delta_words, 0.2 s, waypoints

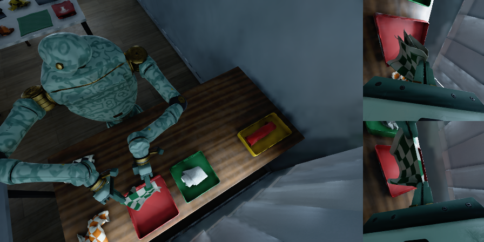R -256 775 -12, 55 71 -44, 36 -68 -64, 2. L -151 772 50, 11 71 -69, 37 -68 -63, 3. Base. Camera 1005, 0 91 42, 100 0 0

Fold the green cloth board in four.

R right 13 down 2 near 25 tipnear 4 tipright 2 open 1 L right 15 down 3 near 25 tipnear 4 tipright 2 open 1 B500500500
